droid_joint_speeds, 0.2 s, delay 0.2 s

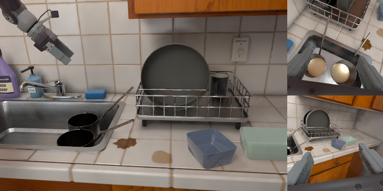R joints 5 26 50 131 -60 -100 136, 332 -19 294, 58 81 -7, 77 -53 35, 94. L joints 88 23 21 105 73 41 46, 216 602 279, 63 21 -75, 28 -96 -3, 94. Torso joints 912. Camera 613 -252 472, -12 92 -37, 99 12 -3

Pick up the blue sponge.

[0.01, 0.00, 0.00, 0.00, -0.01, 0.00, 0.00, 0.00, 0.03, 0.58, -0.33, -0.72, -0.34, 0.03, 0.64, 0.00, 0.000]
